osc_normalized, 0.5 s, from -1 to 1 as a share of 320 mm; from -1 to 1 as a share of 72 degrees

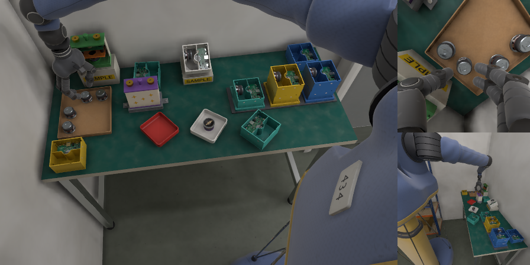R 923 -480 72, 0 -1 -100, 44 90 -1, 40, tips 0 -32 176, 15 30 178, -15 30 178. Base. Camera 287 126 980, 15 -50 -85, -96 -27 -1

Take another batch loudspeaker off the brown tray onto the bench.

[-0.003, 0.001, -0.003, 0.000, 0.000, 0.000, 0.48, 0.000, 0.000, 0.000, 0.000, 0.000, 0.000, 0.000, 0.000, 0.000, 0.000, 0.000, 0.000]
